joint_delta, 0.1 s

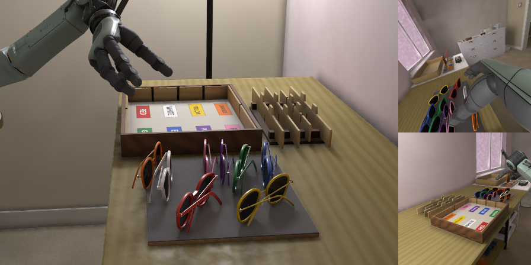R joints 13 -1 128 -53 -88 110, 495 -287 205, 66 -45 -60, -54 -84 4, 115, tips 19 -13 148, 30 124 149, 8 126 150, -13 48 80. Torso joints 621. Base. Camera 426 -1301 467, 15 93 -35, 99 -16 0

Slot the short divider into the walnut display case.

R490502496507517469488t500508501i500490501m500491500r500500501
